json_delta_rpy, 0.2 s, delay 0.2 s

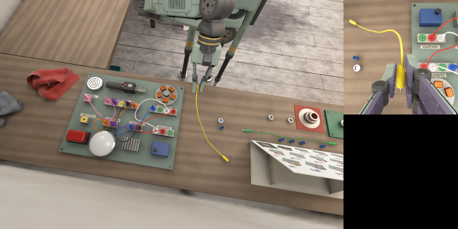R 617 -116 250, 48 -1 -88, -3 -100 -1, 11. Base. Camera 932 -192 772, -35 -1 -94, -12 99 4

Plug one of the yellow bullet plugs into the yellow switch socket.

{"arm": {"position": {"x": -7.5, "y": -53.3, "z": -3.3}, "rotation": {"roll": -0.1, "pitch": -2.1, "yaw": 0.0}, "grip": 0.07}}
